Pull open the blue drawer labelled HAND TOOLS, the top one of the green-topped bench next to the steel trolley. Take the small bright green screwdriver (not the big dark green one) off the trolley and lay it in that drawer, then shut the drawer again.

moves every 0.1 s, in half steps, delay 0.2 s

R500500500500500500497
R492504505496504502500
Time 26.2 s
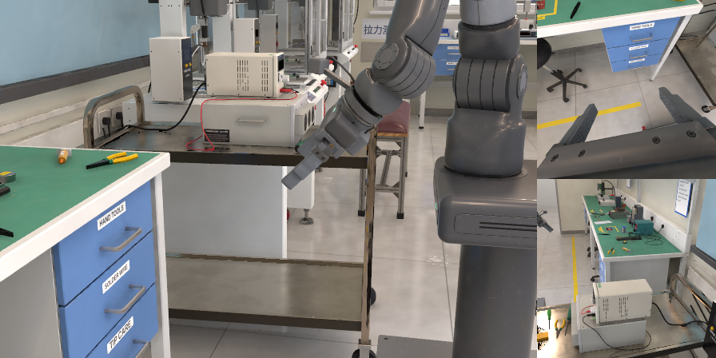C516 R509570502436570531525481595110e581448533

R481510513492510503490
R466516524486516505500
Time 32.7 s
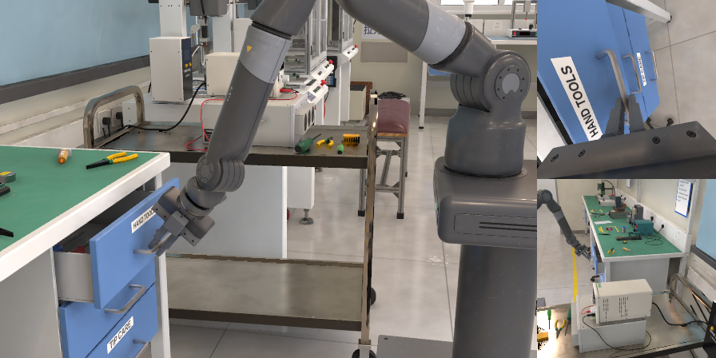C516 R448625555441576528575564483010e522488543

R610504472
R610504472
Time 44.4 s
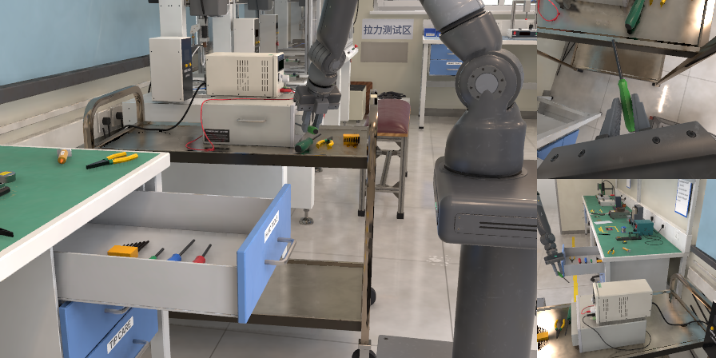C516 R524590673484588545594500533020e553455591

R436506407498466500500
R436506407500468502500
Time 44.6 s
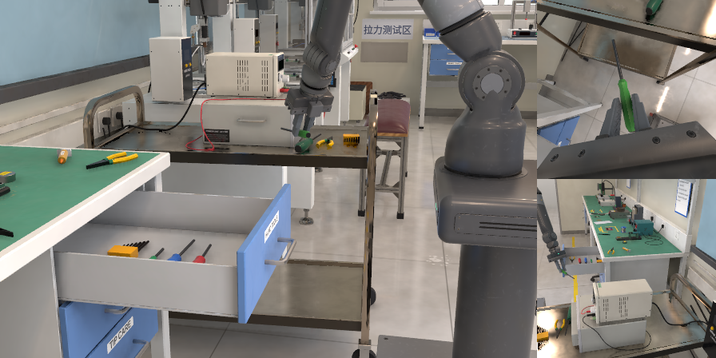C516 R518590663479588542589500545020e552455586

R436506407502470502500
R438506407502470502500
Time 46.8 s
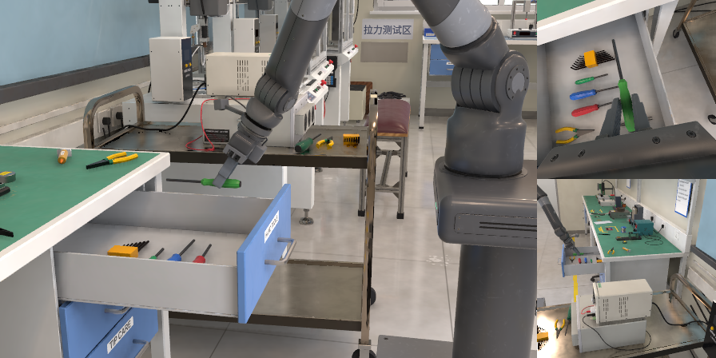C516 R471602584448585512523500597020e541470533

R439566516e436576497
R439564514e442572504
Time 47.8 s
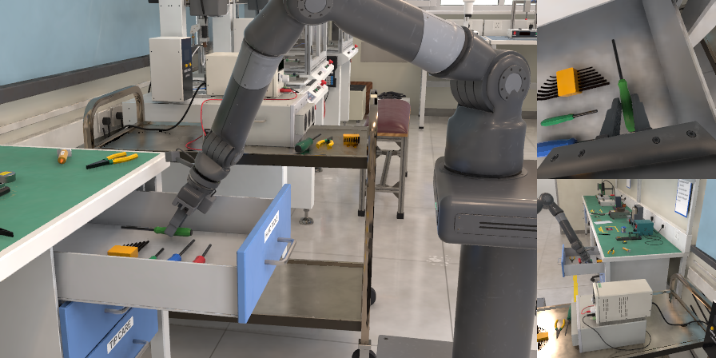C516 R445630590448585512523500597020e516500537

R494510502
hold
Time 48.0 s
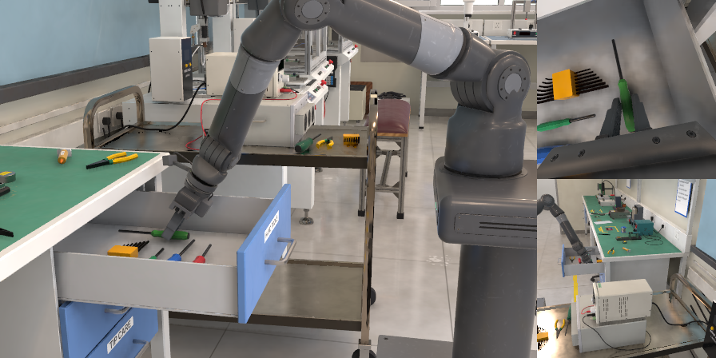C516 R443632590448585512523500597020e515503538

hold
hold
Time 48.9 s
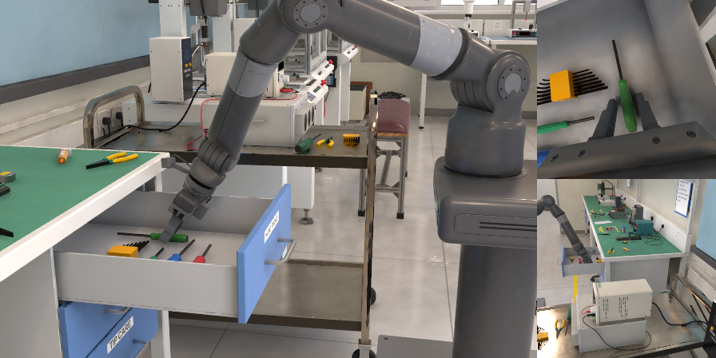C516 R443632590448585512523500597035e515503538

R537436491
R547422491
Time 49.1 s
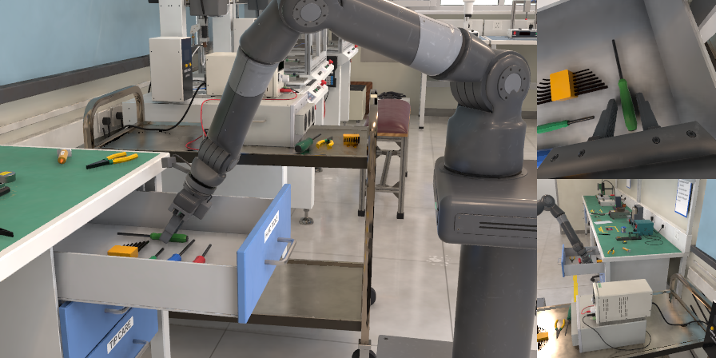C516 R445629590448585512523500597035e517499537

R553412490
R555412486
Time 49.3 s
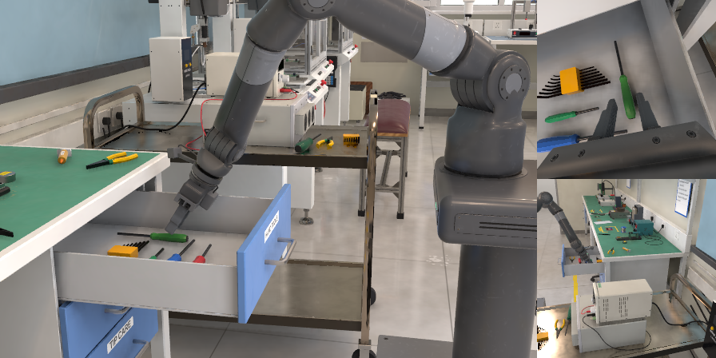C516 R449622589448585512523500597035e522490536

R557414482
R562418472
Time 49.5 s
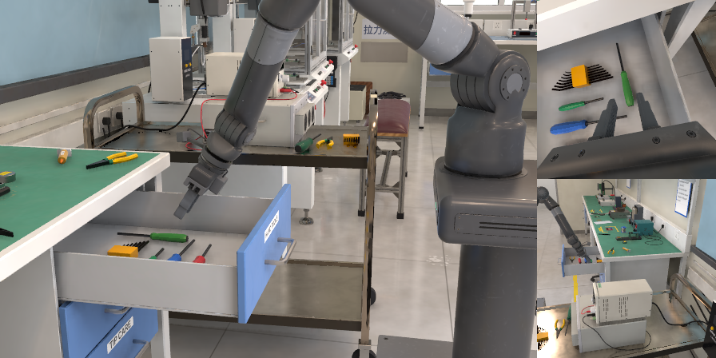C516 R455612588448584512522500597035e529481536

R565434459
R568452441
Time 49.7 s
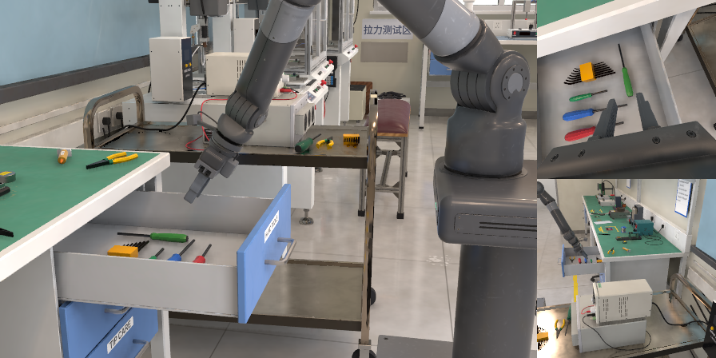C516 R461603585448585512522500597035e538471536

R569474427
R568490419
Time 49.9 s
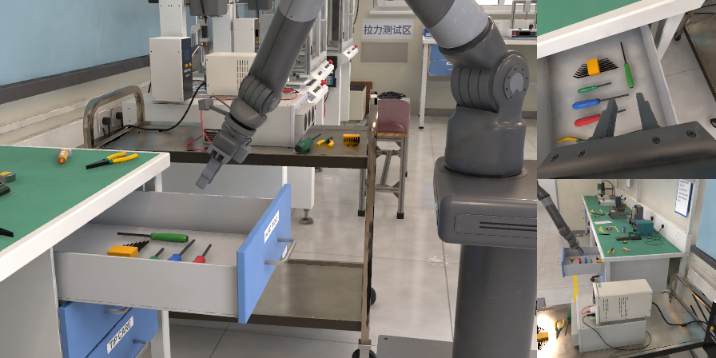C516 R469597580448585512522500597035e546465534

R566498414500500498500
R566500414
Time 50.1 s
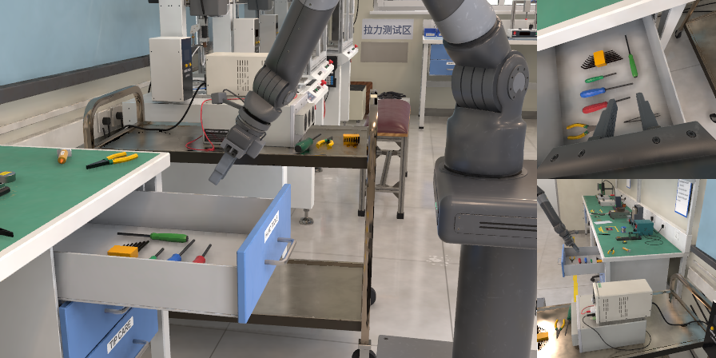C516 R476595572448585512522500597035e554462527

R566500414
R564500414
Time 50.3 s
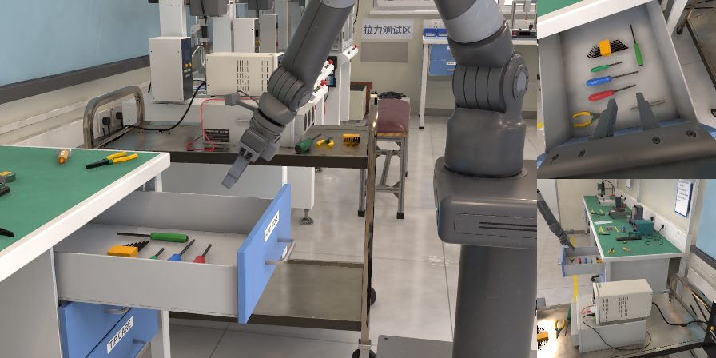C516 R483594563448585512522500597035e561461521

R564500414498500498500
R564504414
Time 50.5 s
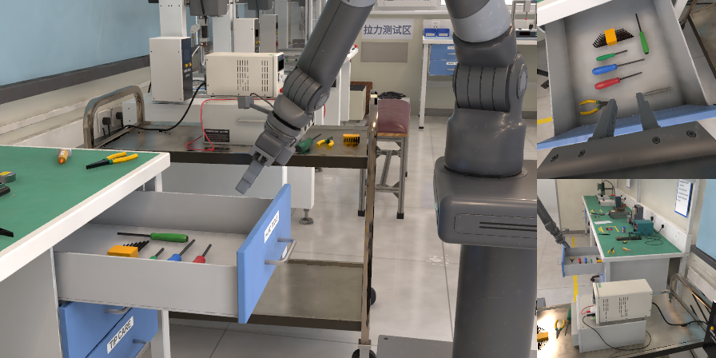C516 R490594554448585512522500597035e570461515

R560524420
R547546429
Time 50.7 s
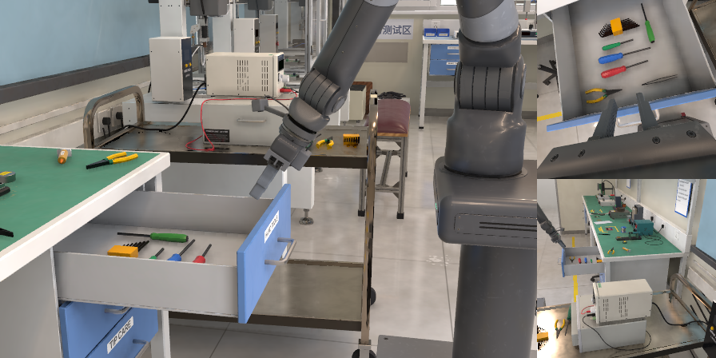C516 R497594545449585511523500597035e578460511

R523570458
R501584482
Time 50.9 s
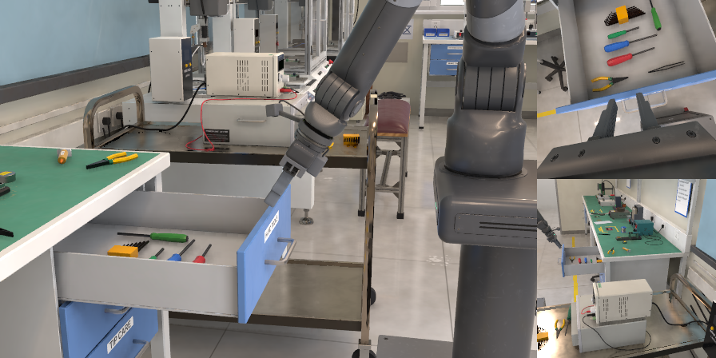C516 R503598537449585512523500597035e583465503

R490576497498500498500
R492556501
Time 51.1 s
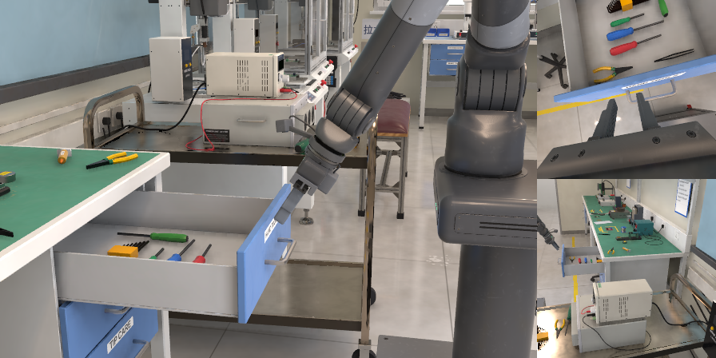C516 R505606533449585512523500597035e580474494

R496528504
R498510500
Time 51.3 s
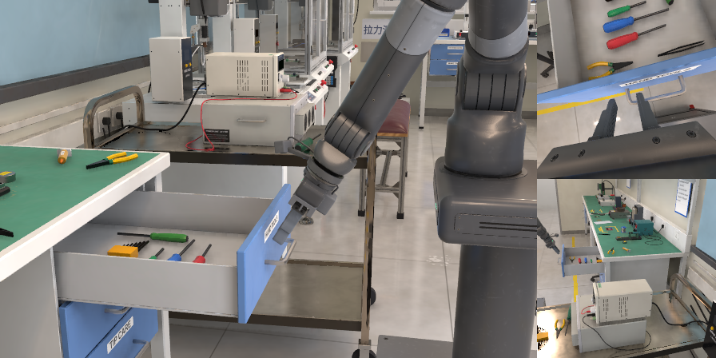C516 R504613533450586512523500597035e576481490

R500500500
hold
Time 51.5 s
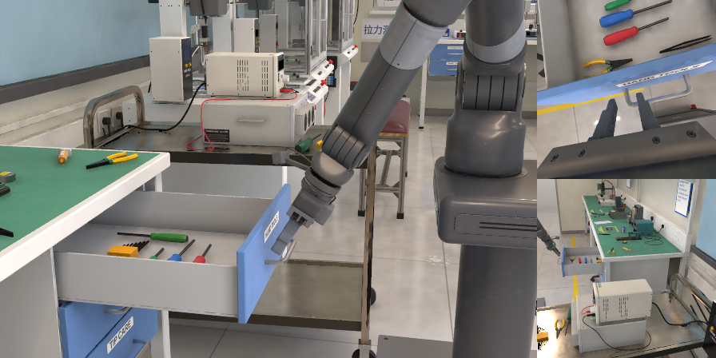C516 R503616533450586511523500597035e575482490

hold
hold
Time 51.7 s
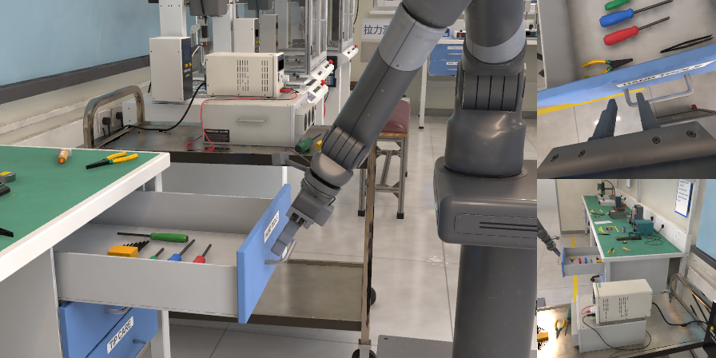C516 R504616533450586511523500597035e575482490

R486498503
R472498506
R461500509
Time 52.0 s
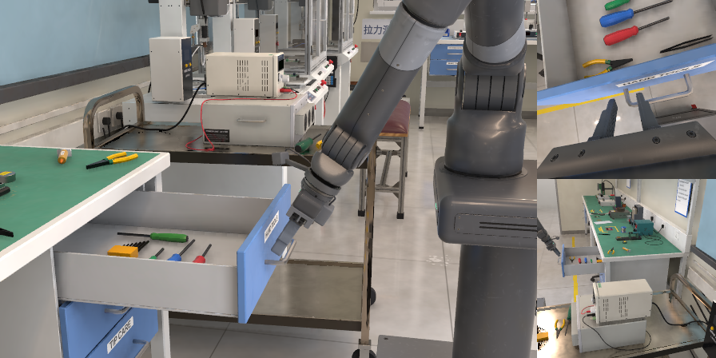C516 R503616533450586511523500597035e575482490

R455500511502500502500
R437500516502500504500
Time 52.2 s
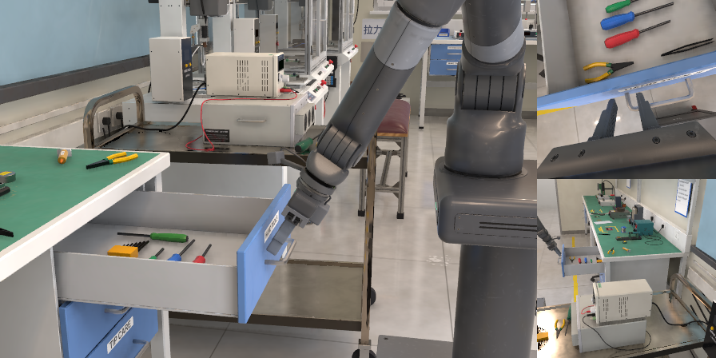C516 R500616534450586511523500597035e571482492

R420500520502500506500
R404500523
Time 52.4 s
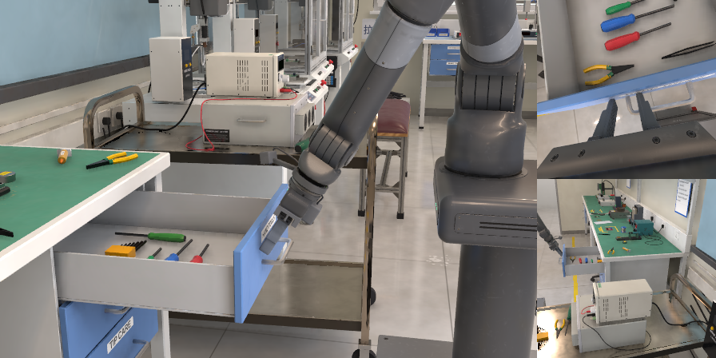C516 R496616535450586512523500597035e568482493

R396500525502500506500
R390500526501500508500
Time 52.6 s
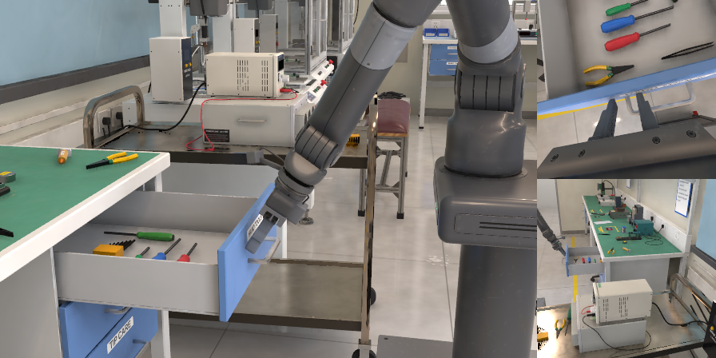C516 R487616537449585512523500597035e561483496

R392500526501500510500
R392500526
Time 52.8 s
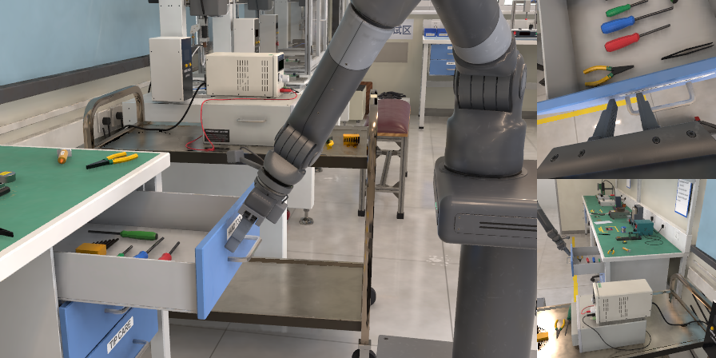C516 R477616539448584513523500597035e554485499

R392500526501500508500
R390500528501500508500
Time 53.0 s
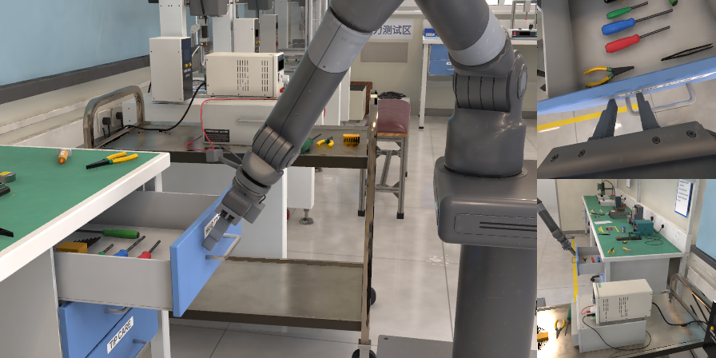C516 R466616541446583513523500597035e547487503

R392500528501500508500
R390500528501500508500
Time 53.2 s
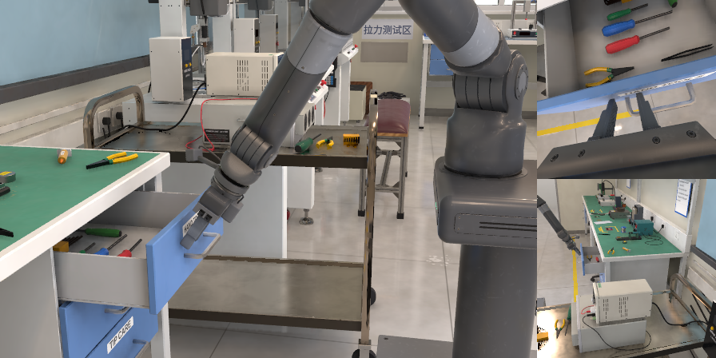C516 R456616544444582513523500597035e541490508

R394500527501500508500
R404500525501500508500
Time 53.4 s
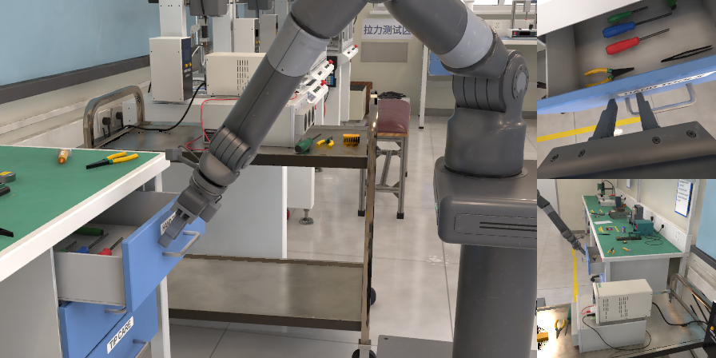C516 R445616546443581514523500597035e535492513

R416500522
R432498519
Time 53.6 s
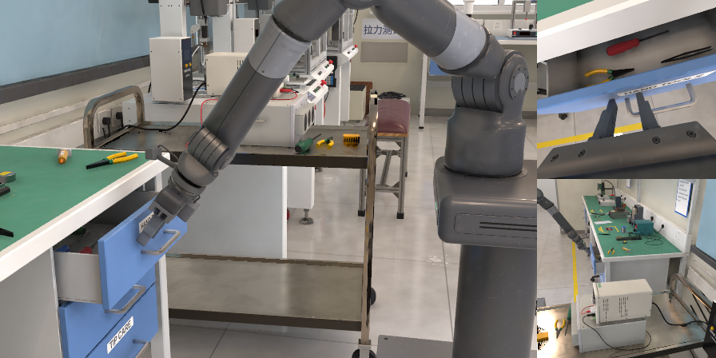C516 R435617549441580514523500597035e529494518

R447498514500500504500
R459498511
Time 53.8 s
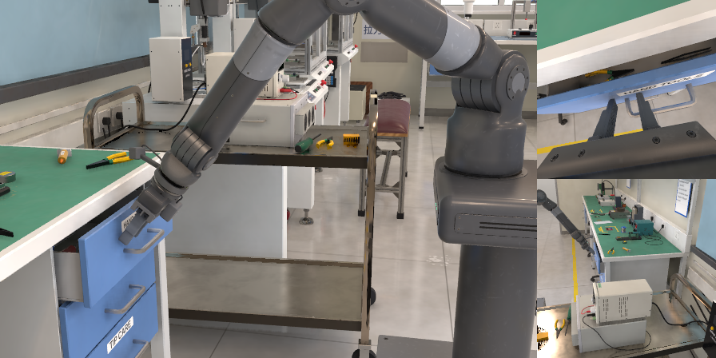C516 R427617550440579514523500597035e525495524

R467498510
R477498508
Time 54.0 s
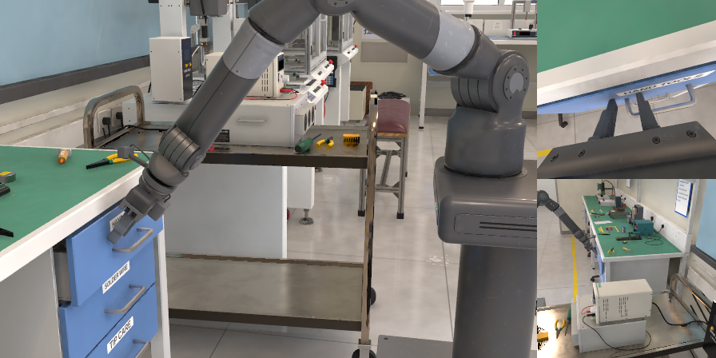C516 R423617551440579514523500597035e523496527

hold
hold
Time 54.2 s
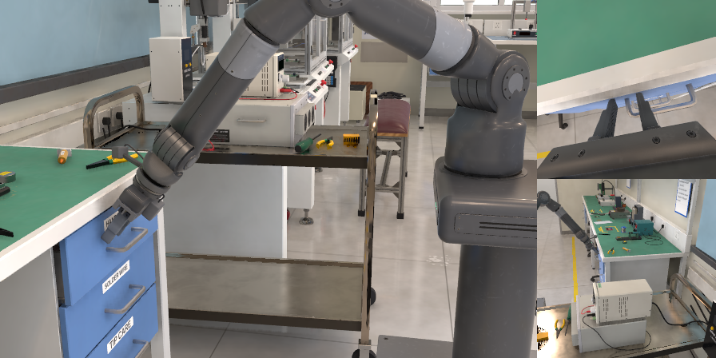C516 R421617552440579514523500597035e522496529

hold
hold
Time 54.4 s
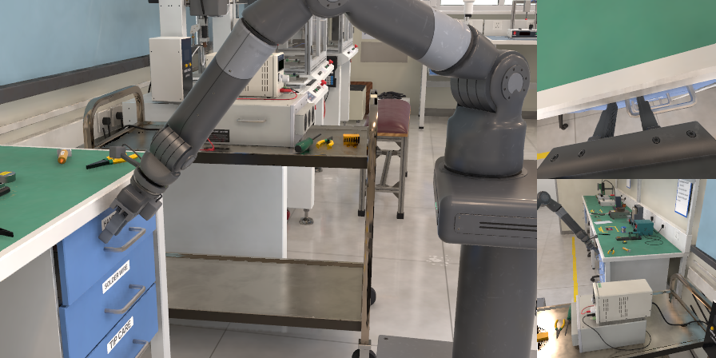C516 R420617552440579514523500597035e522496529

R490498505
R485498507
R485498507
R485498507
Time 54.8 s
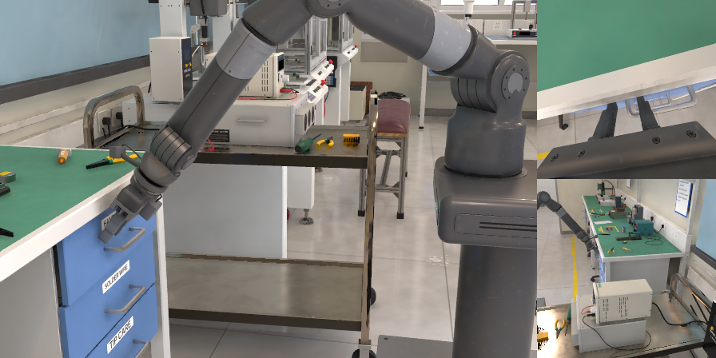C516 R420617552440579514523500597035e522496530

R485498507
R485498507
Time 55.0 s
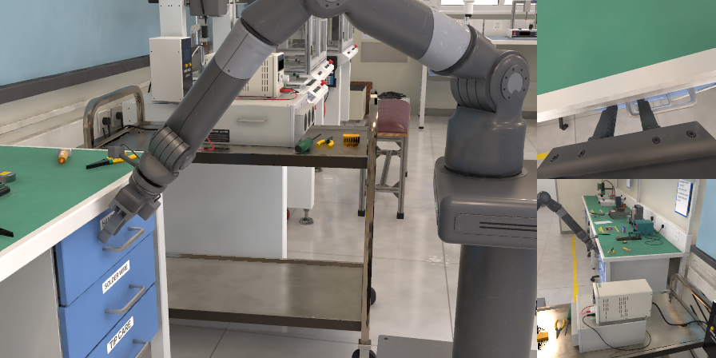C516 R419617552440579514523500597035e521497530

R485498507
R485498507
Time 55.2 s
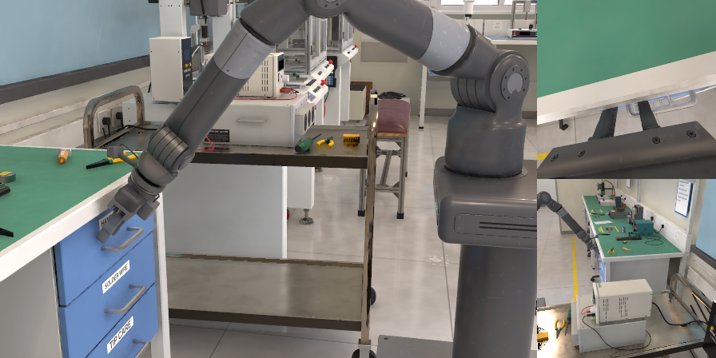C516 R419617552440579514523500597035e521497531

R485498507
R483498507502500504500
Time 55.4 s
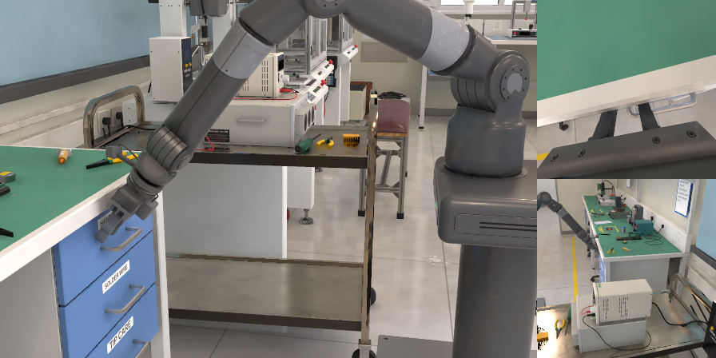C516 R418617552440579514523500597035e520497532

R500500502500500502500
hold
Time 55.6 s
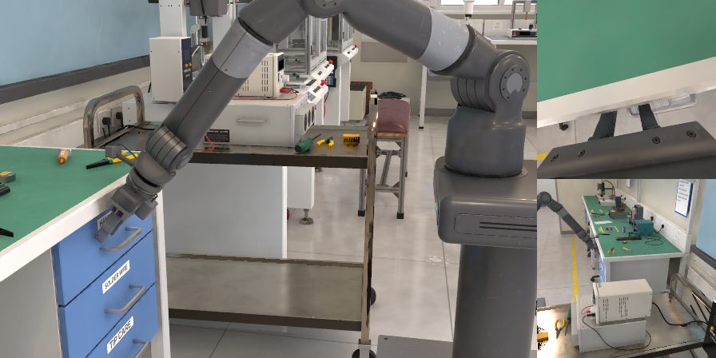C516 R418617552440579514523500597035e521497532

hold
hold
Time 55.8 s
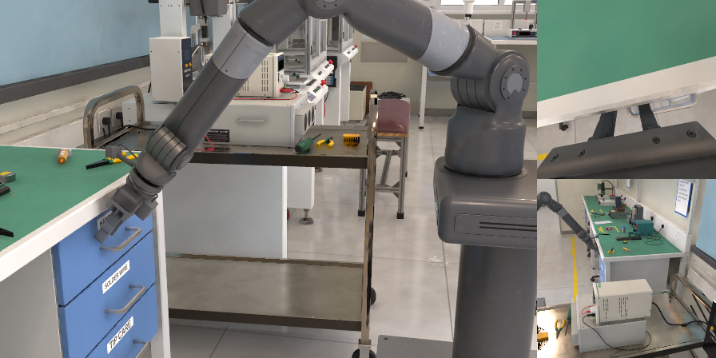C516 R418616553440579514523501597035e521497532

hold
hold
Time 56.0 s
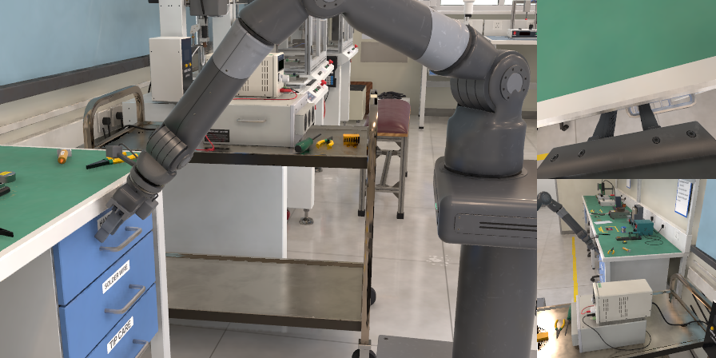C516 R418617553439578514523501597035e521497531

R520498495502500502500
R543492489502500502511
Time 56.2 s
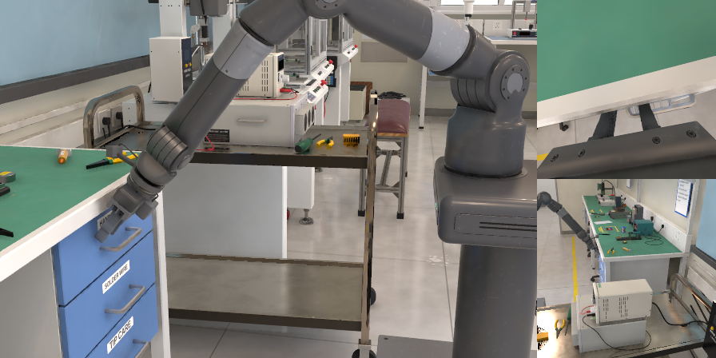C516 R418617553439578514523501597035e521497531

R566482481
R579474484500500500539
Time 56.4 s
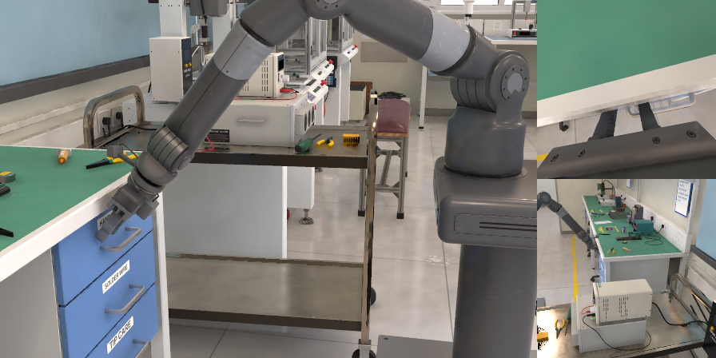C516 R421616552439578514523500597035e524497524

R588468478
R590462478500500498540
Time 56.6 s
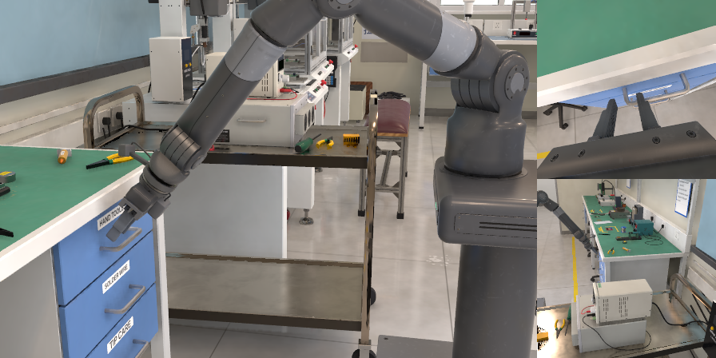C516 R429614550438578514523500597042e531494517

R586460480502500498540
R578462481502502498540
